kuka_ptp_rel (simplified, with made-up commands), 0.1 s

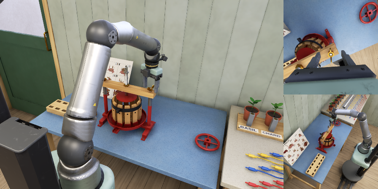R joints 0 25 -8 91 4 64 13, 570 -61 298, 0 0 -100, -38 -92 0, 70. Torso joints 504. Base. Camera -347 -399 832, 79 34 -51, 40 -92 2

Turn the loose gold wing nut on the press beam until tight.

PTP_REL {A1 0.89, A2 0.02, A3 -0.19, A4 -0.67, A5 0.04, A6 0.68, A7 -1.04}
